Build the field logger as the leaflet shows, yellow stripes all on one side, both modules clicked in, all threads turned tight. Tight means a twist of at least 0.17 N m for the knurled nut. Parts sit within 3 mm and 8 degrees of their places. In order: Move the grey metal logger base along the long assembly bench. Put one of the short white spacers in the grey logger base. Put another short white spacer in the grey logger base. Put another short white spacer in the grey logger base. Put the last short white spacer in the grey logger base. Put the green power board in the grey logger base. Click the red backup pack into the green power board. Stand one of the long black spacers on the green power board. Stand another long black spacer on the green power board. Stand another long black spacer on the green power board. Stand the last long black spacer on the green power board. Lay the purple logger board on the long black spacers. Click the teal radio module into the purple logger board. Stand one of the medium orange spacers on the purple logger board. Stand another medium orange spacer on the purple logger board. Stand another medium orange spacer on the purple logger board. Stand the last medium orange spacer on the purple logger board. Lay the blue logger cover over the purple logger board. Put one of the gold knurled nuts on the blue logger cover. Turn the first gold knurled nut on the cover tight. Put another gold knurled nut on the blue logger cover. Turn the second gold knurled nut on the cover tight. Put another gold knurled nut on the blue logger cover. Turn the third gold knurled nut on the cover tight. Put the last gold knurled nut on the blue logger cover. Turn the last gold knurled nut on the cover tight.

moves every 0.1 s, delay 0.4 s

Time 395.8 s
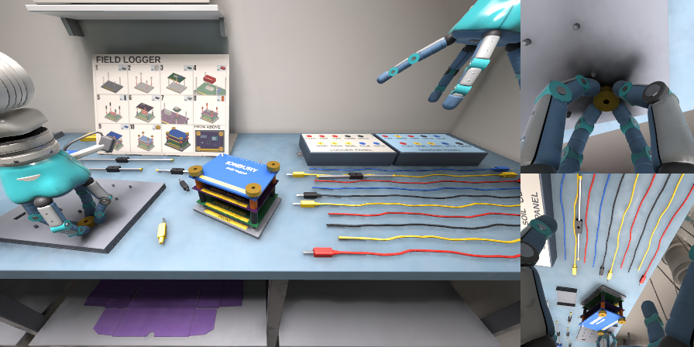C534 R575514328484599497443489418116t500435623i596500609m500565623r404500609e628461271 L425557302500600500591500541021t500517624i519500623m500483624r483500623e372462273 E500534

hold
Lt500491496i488500495
Li487500494r512500494
Lm500514493
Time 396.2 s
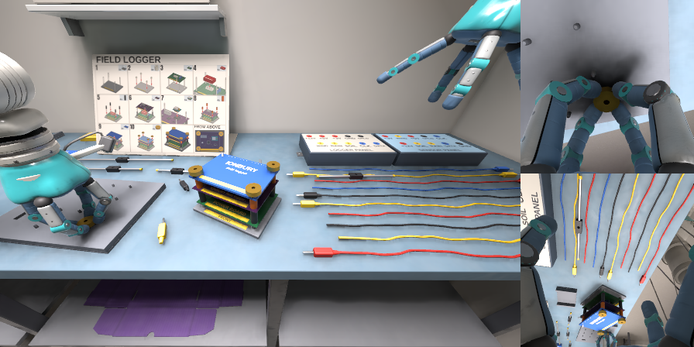C534 R575514328484599497443489418116t500435623i596500609m500565623r404500609e628461271 L425557302500600500591500541018t500516622i517500622m500484622r485500622e372462273 E500534

L500497499t500490495r513500494
L500487499i486500493m500515492
L500474500r513500493
L500461500t500489495i485500493
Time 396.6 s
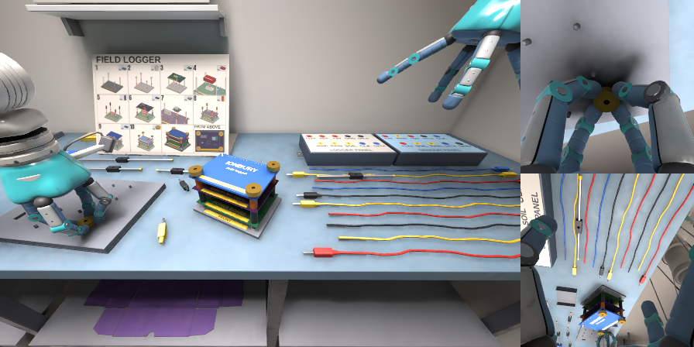C534 R575514328484599497443489418116t500435623i596500609m500565623r404500609e628461271 L425557302500600500591500541018t500516622i517500622m500484622r485500622e372462273 E500534

L502453500500499500500m500516492r514500493e497475490
L509455505500493500500t500489494i485500492m500516491e503477497
L516463509500483500500e509483505
L522476512500469500500t500488493i483500491m500518490r515500491e515490514
